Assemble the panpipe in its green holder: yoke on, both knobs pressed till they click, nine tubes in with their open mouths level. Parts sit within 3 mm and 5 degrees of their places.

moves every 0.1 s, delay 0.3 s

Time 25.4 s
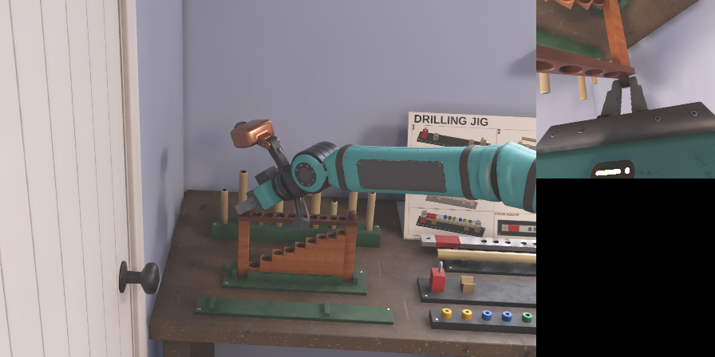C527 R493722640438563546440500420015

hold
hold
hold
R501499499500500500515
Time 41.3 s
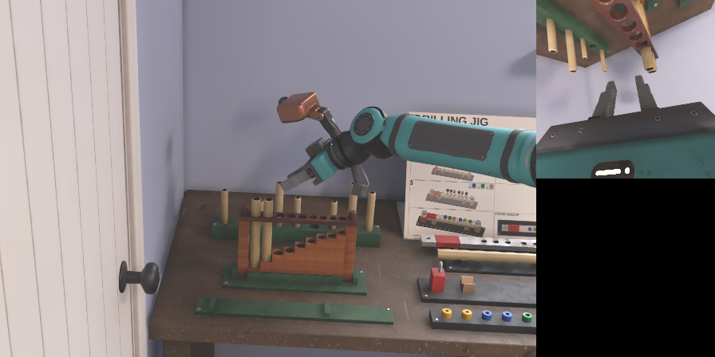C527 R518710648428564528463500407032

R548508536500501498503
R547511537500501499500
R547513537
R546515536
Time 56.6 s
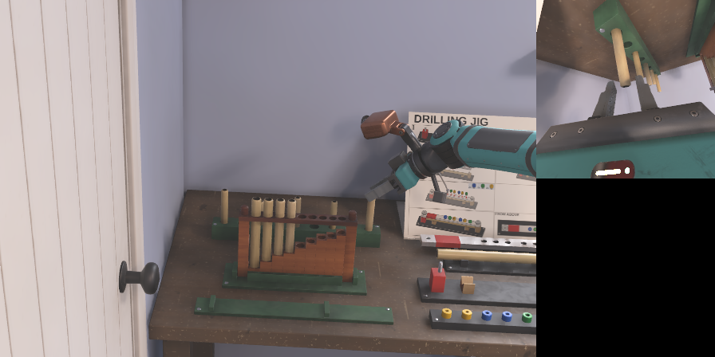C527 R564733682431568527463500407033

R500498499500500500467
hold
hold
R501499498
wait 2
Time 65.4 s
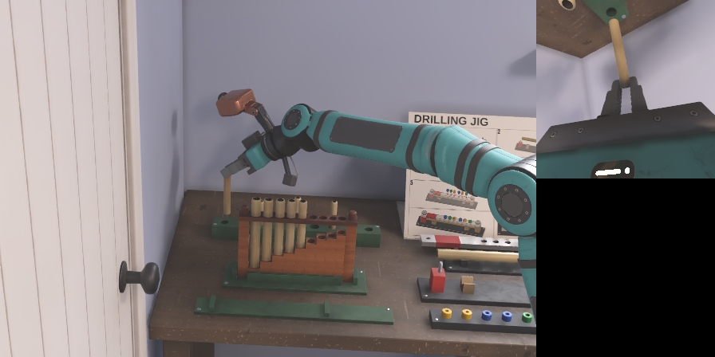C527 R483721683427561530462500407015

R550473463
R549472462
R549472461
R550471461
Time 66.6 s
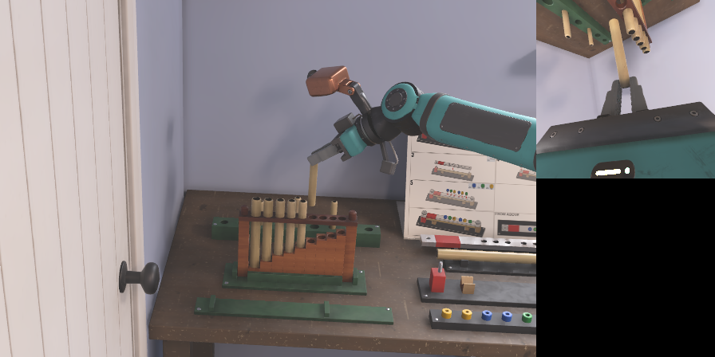C527 R528694641427561530462500407015

hold
hold
R501505499
R501512499
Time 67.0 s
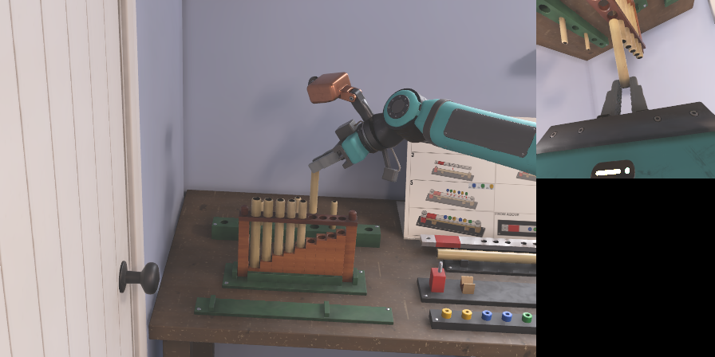C527 R528696638426561529463500407015

R501520499
R501524499
R501529499
R501531499
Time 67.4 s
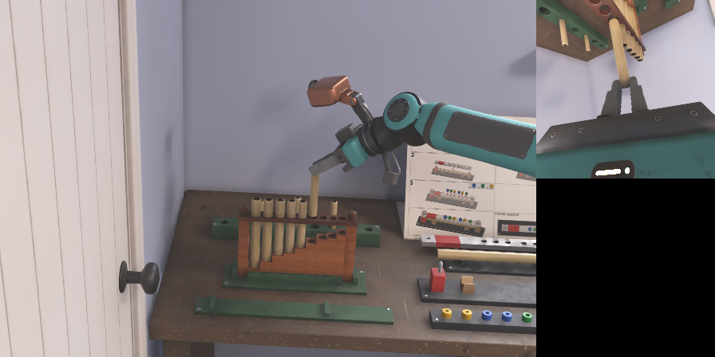C527 R528699638426561529463500407015

R500529498
R501525498
R501521498
R501517499
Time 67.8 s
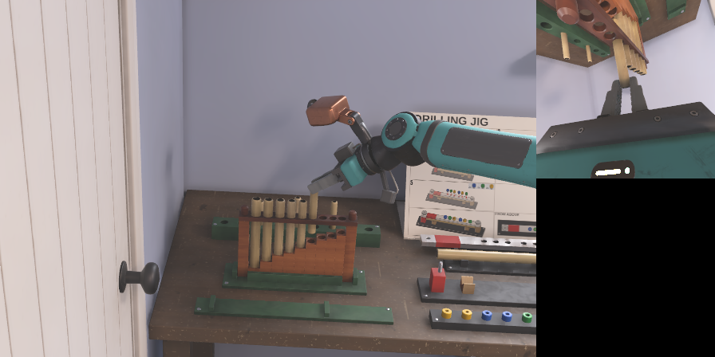C527 R528709638426561529463500407015

R501510499
hold
hold
hold
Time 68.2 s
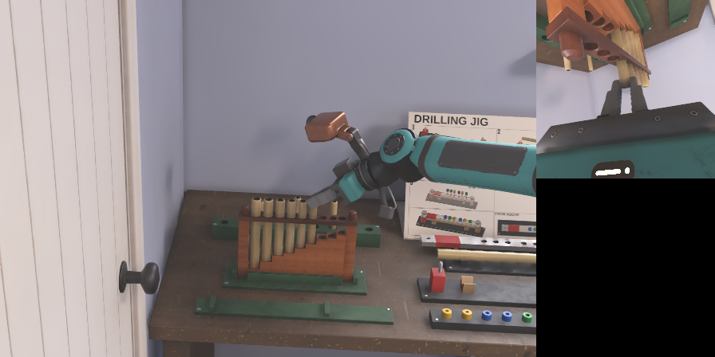C527 R528717638426561529463500407015

R500499499500500500510
R500499499500500500509
hold
hold
R501492499
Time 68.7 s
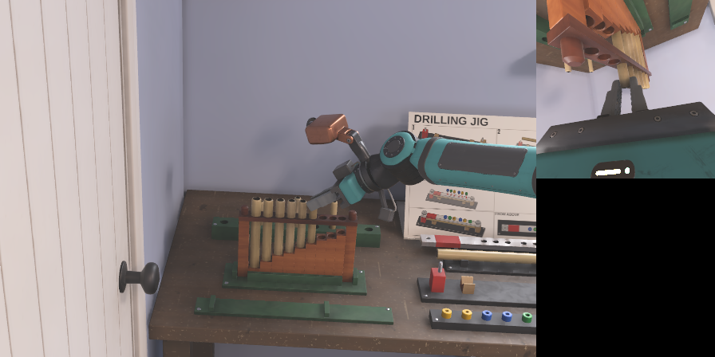C527 R528718638426561529463500407025

R501482500
R501476512500500499504
R500479531499500498500
R498490550
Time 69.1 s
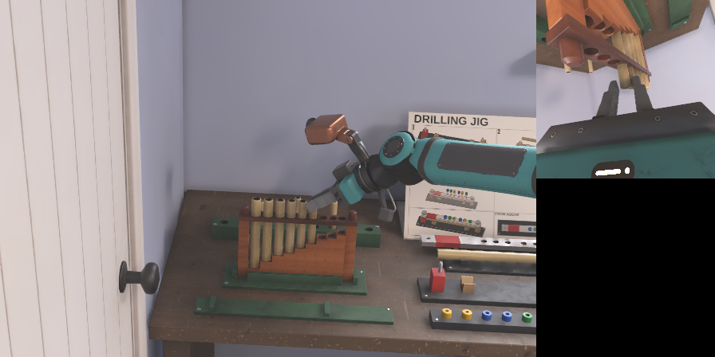C527 R528717638426561529463500407024

R497502560499500498503
R498513561500500498500
R498524558
R498534553
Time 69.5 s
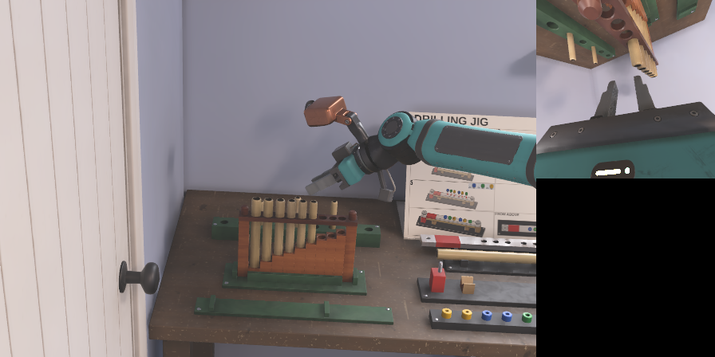C527 R528711647427563529463500407028

R498540549500501500500
R496541543
R493541533
R489536521
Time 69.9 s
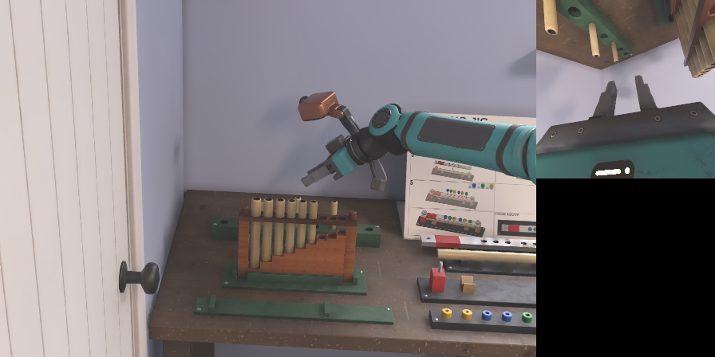C527 R527719668429564528463500407031

R490528511
R492518505
R496508501
hold
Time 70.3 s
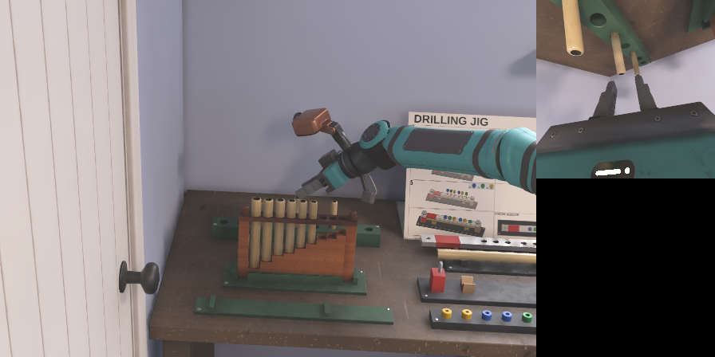C527 R525734682429564528463500407031

hold
hold
R501498499500500500469
hold
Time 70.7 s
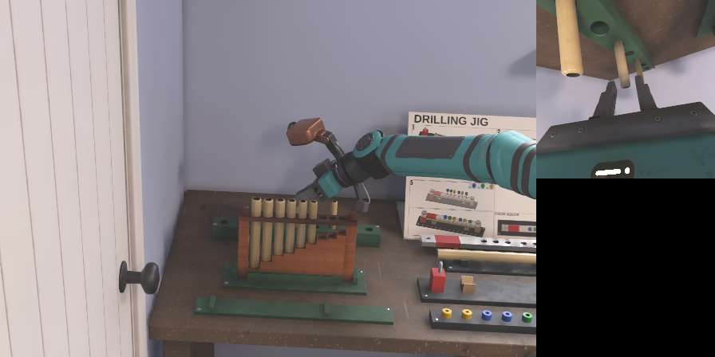C527 R522739683429564529462500407031

hold
hold
hold
hold
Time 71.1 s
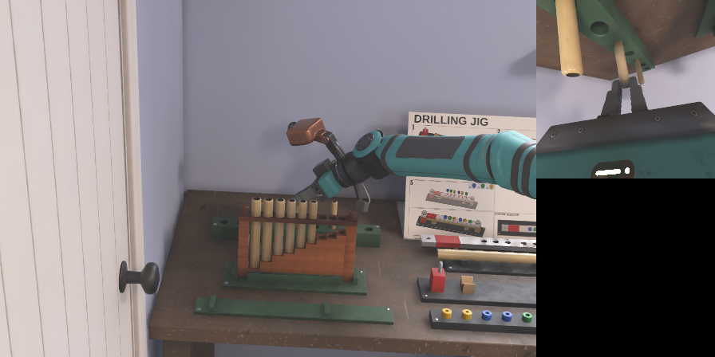C527 R522739683429564529462500407015

R500489499
R501477499
R501462498
R502454494
R506453482
R510454469
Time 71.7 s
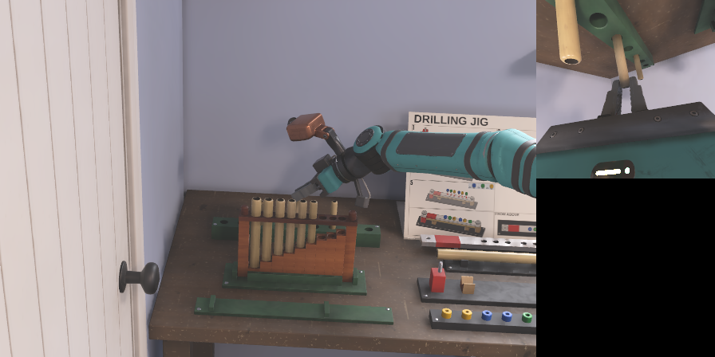C527 R522734683429564529462500407014

R514457458
R516460453
R517463451500499500500
R517463451
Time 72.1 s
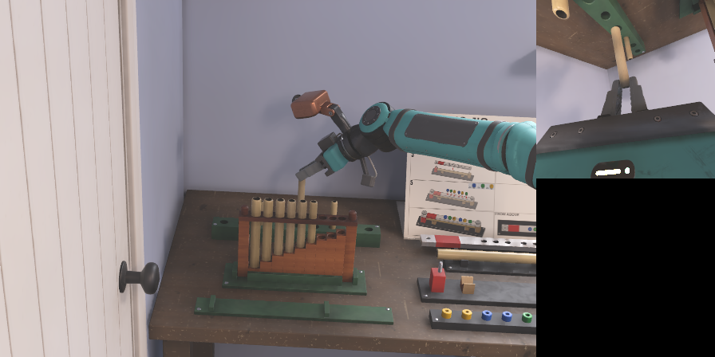C527 R525719677429564529462500407014

R516463451
R515464450
R511473449
R507483451
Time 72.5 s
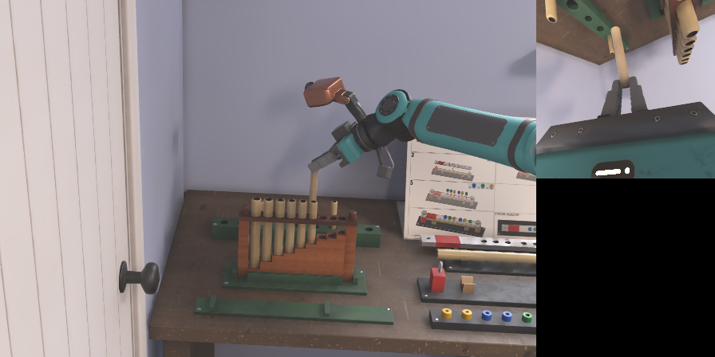C527 R530706660429564529463500407014

R503495462
R501503474
R501505487
hold
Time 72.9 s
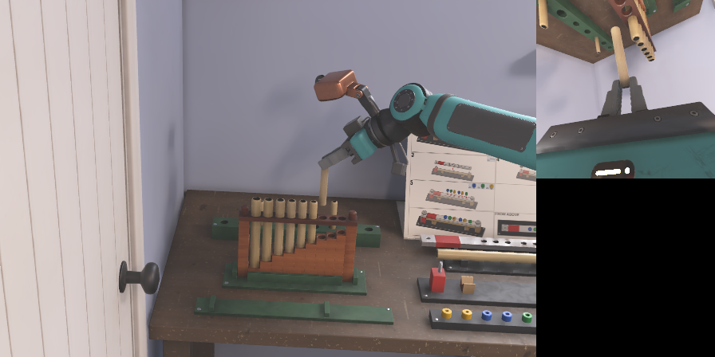C527 R534697642429564529463500407014

hold
hold
R501504499
R501510499
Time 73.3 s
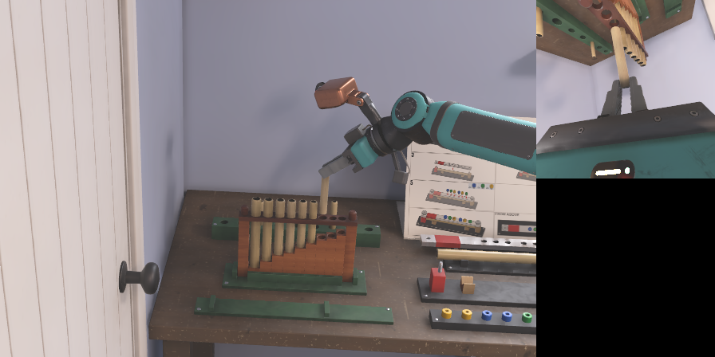C527 R534699638429564528463500407014

R501517499
R501520499
R501524498
R501526498
R501526498
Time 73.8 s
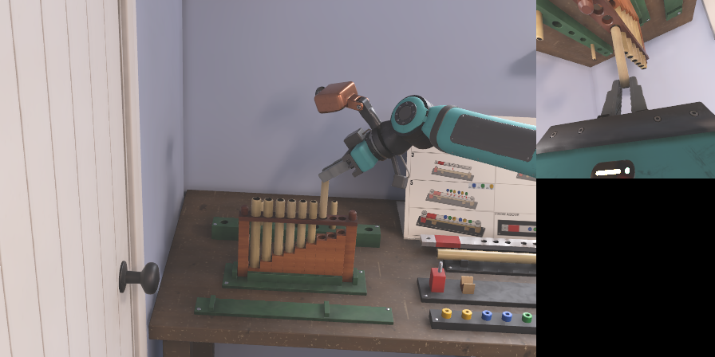C527 R534702638429564528463500407014

R501522499
R501518499
R501515499
hold
